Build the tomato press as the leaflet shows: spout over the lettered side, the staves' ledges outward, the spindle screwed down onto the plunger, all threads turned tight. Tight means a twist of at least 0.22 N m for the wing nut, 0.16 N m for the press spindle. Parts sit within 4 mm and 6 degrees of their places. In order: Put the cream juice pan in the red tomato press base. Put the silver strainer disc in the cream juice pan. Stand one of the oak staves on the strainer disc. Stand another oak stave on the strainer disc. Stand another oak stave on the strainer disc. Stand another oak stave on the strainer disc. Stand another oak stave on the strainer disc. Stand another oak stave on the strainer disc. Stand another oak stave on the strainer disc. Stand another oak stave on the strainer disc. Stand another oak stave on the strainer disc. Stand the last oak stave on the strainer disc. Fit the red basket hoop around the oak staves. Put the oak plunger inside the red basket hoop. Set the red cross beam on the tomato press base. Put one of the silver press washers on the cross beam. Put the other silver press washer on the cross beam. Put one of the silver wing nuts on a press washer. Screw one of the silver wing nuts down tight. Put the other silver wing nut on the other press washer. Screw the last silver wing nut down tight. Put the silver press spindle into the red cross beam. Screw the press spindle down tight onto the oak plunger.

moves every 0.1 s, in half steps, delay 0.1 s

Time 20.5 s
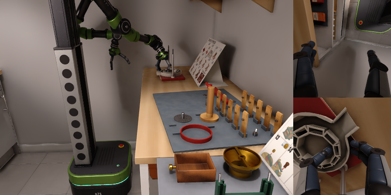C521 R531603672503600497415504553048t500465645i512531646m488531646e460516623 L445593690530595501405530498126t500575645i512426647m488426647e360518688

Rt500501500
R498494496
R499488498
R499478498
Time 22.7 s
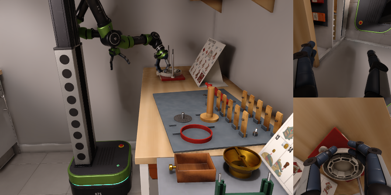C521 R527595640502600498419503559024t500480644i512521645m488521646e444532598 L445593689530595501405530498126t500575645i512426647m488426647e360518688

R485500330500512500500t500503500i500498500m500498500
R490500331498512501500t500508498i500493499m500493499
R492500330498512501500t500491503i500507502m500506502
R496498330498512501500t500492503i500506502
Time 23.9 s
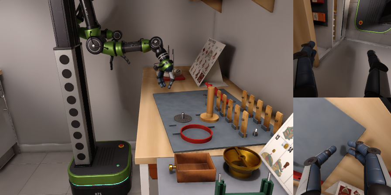C521 R527595552500600499433500575028t500477646i512522647m488522647e430537577 L445593689530595501405530498126t500575645i512426647m488426647e360518688

R534500332498512501500
R536498333498512501500
R538498332498512501500
R541498333498512501500
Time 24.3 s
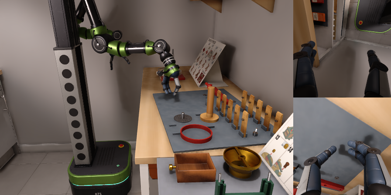C521 R532596523500600500439500579028t500477646i512522647m488522647e442534569 L445593689530595501405530498126t500575645i512426647m488426647e360518688

R542498337500512500500
R540498347499512498500
R535496362499510498500
R528494395497508499500
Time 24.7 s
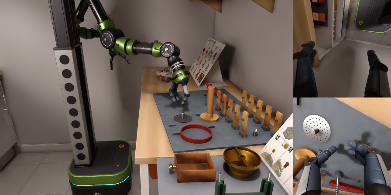C521 R540596492499600500446499584028t500477646i512522647m488522647e461523551 L445593689530595501405530498126t500575645i512426647m488426647e360518688

R518492430
R509494466
hold
R499496498
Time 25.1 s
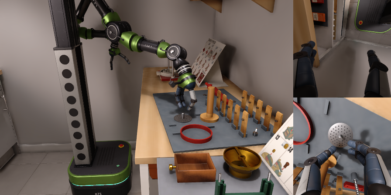C521 R543596480499600500448500585028t500477646i512522647m488522647e467517544 L445593689530595501405530498126t500575645i512426647m488426647e360518688

R498496501500500500500
hold
hold
hold
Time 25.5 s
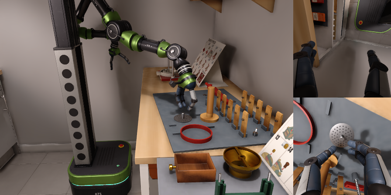C521 R543596479499600500448500585028t500477646i512522647m488522647e467516544 L445593689530595501405530498126t500575645i512426647m488426647e360518688

hold
R500496504
hold
hold
R498498505
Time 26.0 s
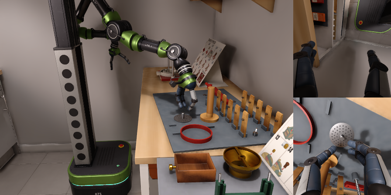C521 R543595480499600500448500585028t500477646i512522647m488522647e467517544 L445593689530595501405530498126t500575645i512426647m488426647e360518688

hold
hold
R498498501
hold
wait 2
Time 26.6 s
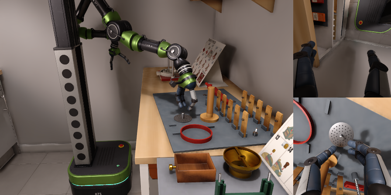C521 R543596480499600500448500585028t500477646i512522647m488522647e467517544 L445593689530595501405530498126t500575645i512426647m488426647e360518688

hold
R492494497
R483490490
R477488486501502497500
R477488486
R484492492
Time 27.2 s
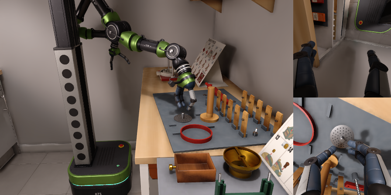C521 R541595478500600500448500586028t500477646i512522647m488522647e465518544 L445593689530595501405530498126t500575645i512426647m488426647e360518688

hold
hold
hold
hold
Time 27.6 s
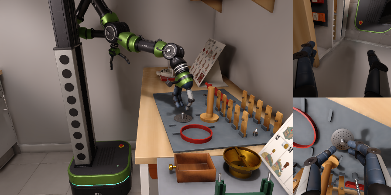C521 R540594477500600500449500586028t500477646i512522647m488522647e464518544 L445593689530595501405530498126t500575645i512426647m488426647e360518688

hold
hold
R498506501
R498518501
R498532501
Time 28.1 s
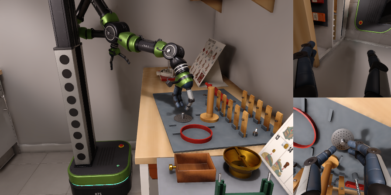C521 R540595477500600500448500586028t500477646i512522647m488522647e465518543 L445593689530595501405530498126t500575645i512426647m488426647e360518688

R498540501
R499542503
R499538503
R499526503
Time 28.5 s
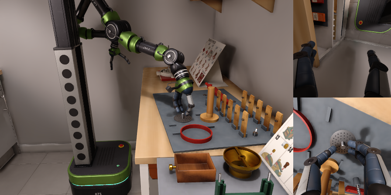C521 R540602477500600500449500586028t500477646i512522647m488522647e467515541 L445593689530595501405530498126t500575645i512426647m488426647e360518688

R497518503
hold
hold
hold
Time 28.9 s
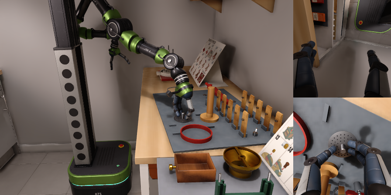C521 R540605477500600500449500586028t500477646i512522647m488522647e468514540 L445593689530595501405530498126t500575645i512426647m488426647e360518688

R498498501500498500500t500505500i500496500m500496500
Ri500495500m500495500
Rt500506500i500495500m500495500
Rt500506500i500495500m500495500
Rt500505500i500495500m500495500
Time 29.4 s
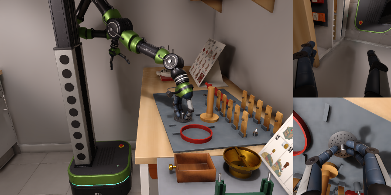C521 R540605477500600500448500585019t500482646i512518647m488518647e469514540 L445593689530595501405530498126t500575645i512426647m488426647e360518688

Rt500506500i500495500m500495500
Rt500506500i500495500m500495500
Rt500506500i500495500m500495500
Rt500501500i500495500m500494500
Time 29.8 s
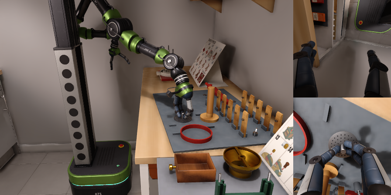C521 R540605477500600500448500585007t500488646i512513647m488512647e468514540 L445593689530595501405530498126t500575645i512426647m488426647e360518688

Rt500503499i500498499m500498499
Rt500506497i500496498m500496498
Rt500509496i500494497m500494497
Rt500510496
R496488502i500493497m500493497
R494478500
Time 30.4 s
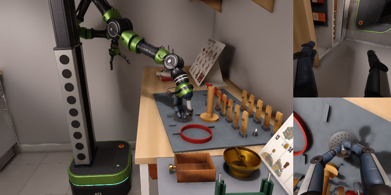C521 R540605477500600500448500585002t500491645i512510647m488510647e468514540 L445593689530595501405530498126t500575645i512426647m488426647e360518688

R485460500
R473444498500502500500
R452430499
R435420501
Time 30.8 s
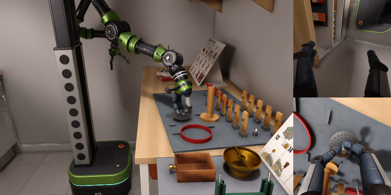C521 R537599476500600500448500586002t500491645i512510646m488510647e462520544 L445593689530595501405530498126t500575645i512426647m488426647e360518688

R420414510500498500500
R412410524500496500500
R416414553500490500500
R424420584501486502500
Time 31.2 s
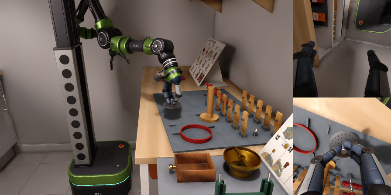C521 R526586477500600500448501585002t500491645i512510646m488510647e452527550 L445593689530595501405530498126t500575645i512426647m488426647e360518688

R439434619501480502500
R452444644501476502500
R463456661501474502500
R473464668503474501500
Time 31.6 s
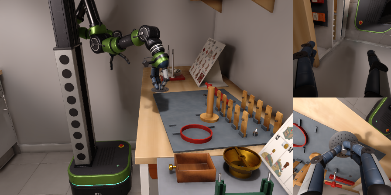C521 R515574495500600499439501579002t500491645i512510646m488510647e438534563 L445593689530595501405530498126t500575645i512426647m488426647e360518688

R480472671503472501500
R486476673503472501500
R488480674503472501500
R490482673503472501500
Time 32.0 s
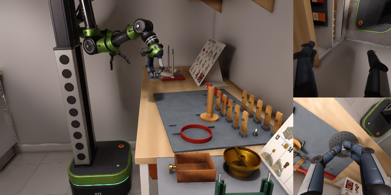C521 R511568527500600499426501567002t500491645i512510646m488510647e422537577 L445593689530595501405530498126t500575645i512426647m488426647e360518688

R493486674503472501500
R496488673503472501500
R499492674503472501500
R503494672503470501500
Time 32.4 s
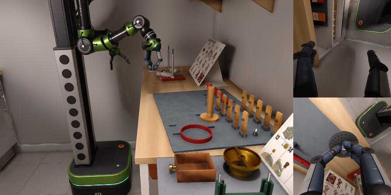C521 R510565557500600499416500554002t500491645i512510646m488510647e414537579 L445593689530595501405530498126t500575645i512426647m488426647e360518688

R504498674503470501500
R507500673502472499500
R510502674502472499500
R512504675502472499500
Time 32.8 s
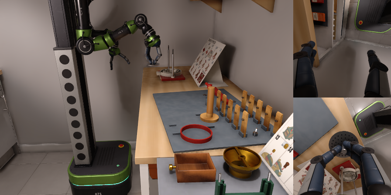C521 R510565582499600499409500541002t500491645i512510646m488510647e414537578 L445593689530595501405530498126t500575645i512426647m488426647e360518688

R513506677503472501500
R515510676503472501500
R520512676502472499500
R523516675502472499500
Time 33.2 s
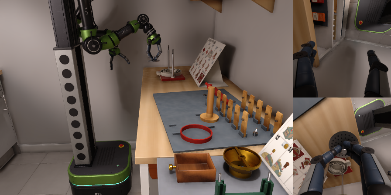C521 R513565612500600499403500525002t500491645i512510646m488510647e423537580 L445593689530595501405530498126t500575645i512426647m488426647e360518688

R529522672502474499500
R534528670502474499500
R547540658502476499500
R561554641502478499500
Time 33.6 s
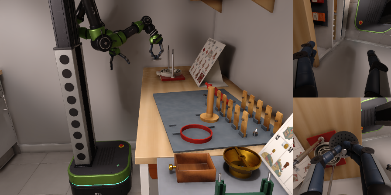C521 R517569641500600499400500509002t500491645i512510646m488510647e435535591 L445593689530595501405530498126t500575645i512426647m488426647e360518688

R577572606502484499500
R589586573504490498500
R592592539504494498500
R588586518
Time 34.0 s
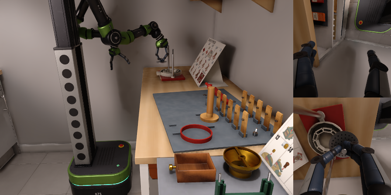C521 R532582662500600499400499499002t500491645i512510646m488510647e451527606 L445593690530595501405530498126t500575645i512426647m488426647e360518688

R570568506
R548548500
R525526498
hold
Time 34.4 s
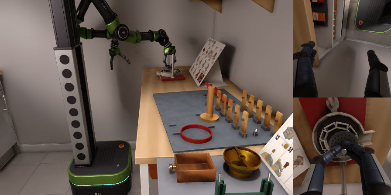C521 R543593663499600499400499498002t500491645i512510646m488510647e458523610 L445593690530595501405530498126t500575645i512426647m488426647e360518688

hold
hold
hold
hold
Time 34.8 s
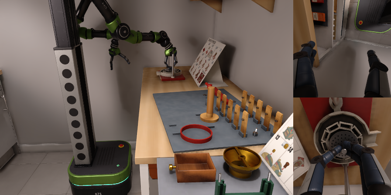C521 R544595663500600500400500498002t500491645i512510646m488510647e460522610 L445593690530595501405530498126t500575645i512426647m488426647e360518688

hold
hold
R498498496
hold
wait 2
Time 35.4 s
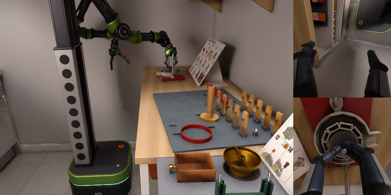C521 R544595663500600500400500498002t500491645i512510646m488510647e460522610 L445593690530595501405530498126t500575645i512426647m488426647e360518688

hold
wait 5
R499502498498500501500
R502504499
R503510501496500502500
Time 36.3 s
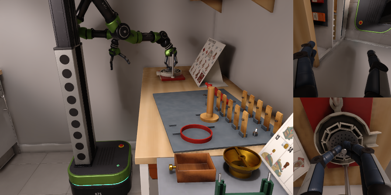C521 R544595663500600499400500498002t500491645i512510646m488510647e460522610 L445593689530595501405530498126t500575645i512426647m488426647e360518688

R503516501
R503522501
R499526498
R499522498
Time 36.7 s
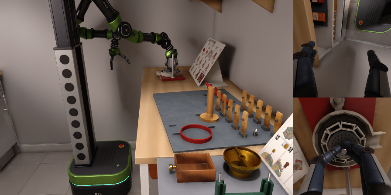C521 R545599663499600498400499498002t500491645i512510646m488510647e462520612 L445593690530595501405530498126t500575645i512426647m488426647e360518688

R497516499
R497508499
hold
hold
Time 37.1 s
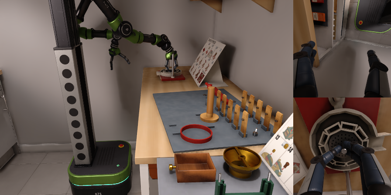C521 R545601663499600498400499498002t500491645i512510646m488510646e463519613 L445593690530595501405530498126t500575645i512426647m488426647e360518688

Ri500494498
Rt500504497i500497498m500497498
Rt500495500i500504500m500504500
Rt500490500i500508500m500508500
R498500496t500489501i500509501m500509501
Rt500490501m500509501
Rt500492501i500503500
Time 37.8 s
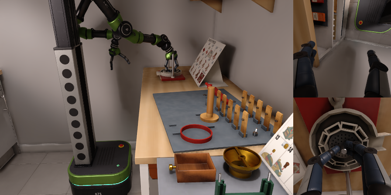C521 R545601663499600498400499498015t500484645i512516647m488516646e463519613 L445593690530595501405530498126t500575645i512426647m488426647e360518688

Rm500505501
R497500499m500504500
R497490499m500503500
R496480495500502500500t500502499i500498499m500498499
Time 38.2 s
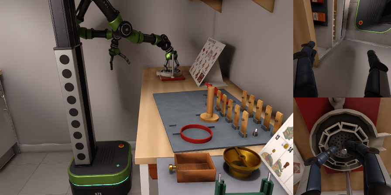C521 R545601663499600498400499498026t500477645i512519647m488521647e463519613 L445593689530595501405530498126t500575645i512426647m488426647e360518688

R486466486500506500500t500508497i500494498m500493498
R471460473502512499500t500514495i500490497m500488497
R444462450503520501500t500500501i500502501m500500501
R422470427505528502500t500500501i500501501m500500501
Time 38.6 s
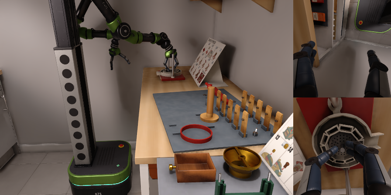C521 R543597662499600498400499501014t500484643i512514645m488516645e459522610 L445593690530595501405530498126t500575645i512426647m488426647e360518688

R400476407507536501500t500494503i500506502m500505502
R391480394508540503500
R385480386508544503500t500497501
R383480380508546503500
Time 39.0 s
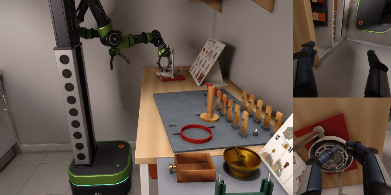C521 R526592646499600503403498522020t500481645i512518646m488518647e438534593 L445593689530595501405530498126t500575645i512426647m488426647e360518688

R383478376508550503500
R388478371509552505500
R394478367510554504500
R402478363510556504500
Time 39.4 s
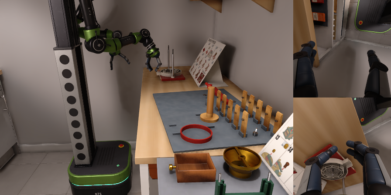C521 R506588624499600510413494550021t500480645i512519647m488519647e418537577 L445593689530595501405530498126t500575645i512426647m488426647e360518688

R412476357510558504500
R424474354509558505500
R439474354509560505500
R453476357510560504500
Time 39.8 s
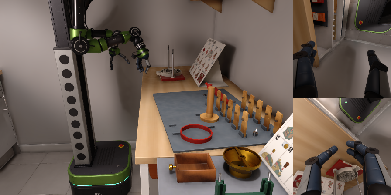C521 R493584603501599516432489572021t500480645i512519647m488519647e403536571 L445593689530595501405530498126t500575645i512426647m488426647e360518688

R471476363510558502500
R488478368510556502500
R506478370508556503500
R520480366508558503500
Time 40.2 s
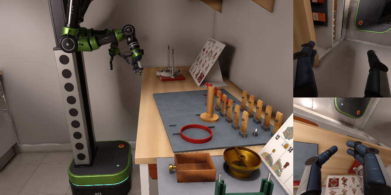C521 R487580580506597522460482590021t500480645i512519647m488519647e391533576 L444593689530595501405530498126t500575645i512426647m488426647e360518688

R535478360509560505500
R549478354510560504500
R563476350510562504500
R571478349510562502500
